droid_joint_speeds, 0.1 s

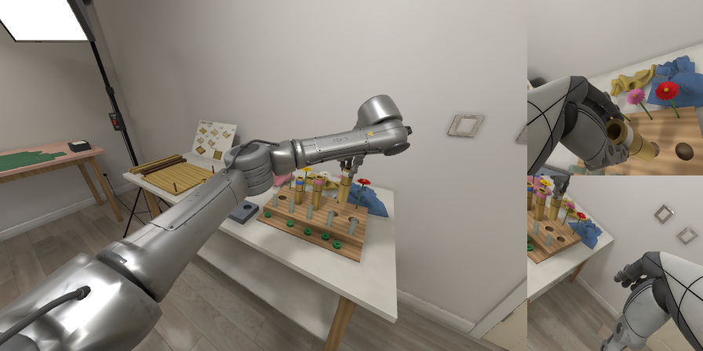R joints 14 106 30 112 -76 91 -148, 413 -382 371, 0 0 -100, 100 0 0, 104, tips 9 -10 133, 25 112 135, 7 113 135, -11 113 131. L joints 97 18 -63 67 54 -98 82, 776 -51 256, 1 0 -100, -94 -34 -1, 30, tips 15 -27 134, 26 -73 135, 7 -73 135, -11 -46 60. Torso joints 616. Base. Head 21 27. Camera 141 30 525, 83 32 -45, 36 -93 0

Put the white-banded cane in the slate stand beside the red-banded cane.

[0.01, 0.05, 0.00, -0.05, 0.04, 0.00, -0.02, 0.00, 0.000, 0.000, 0.000, 0.000, 0.000, 0.000, 0.000, 0.000, 0.000, 0.000, 0.000, 0.000, -0.03, 0.53, 0.16, 0.50, 0.15, -0.19, -0.10, 0.85, 0.000, 0.000, 0.000, 0.000, 0.000, 0.000, 0.000, 0.000, 0.000, 0.000, 0.000, 0.000, -0.022, 0.000, 0.000, 0.00, 0.00, 0.00]
